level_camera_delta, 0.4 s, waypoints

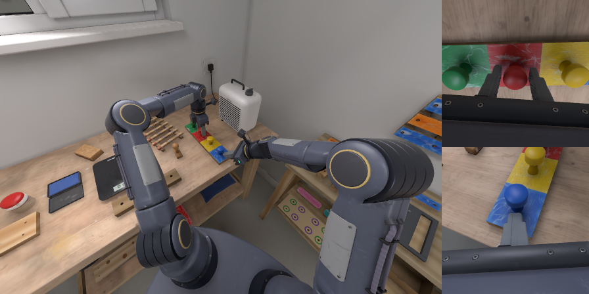R 27 542 440, -68 64 36, 47 -1 88, 0. L -104 529 595, 0 100 0, 51 0 -86, 42. Base. Camera 575, 0 74 67, 100 0 0

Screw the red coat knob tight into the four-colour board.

R500505499499500499500 L500500500500499500460 B500500500
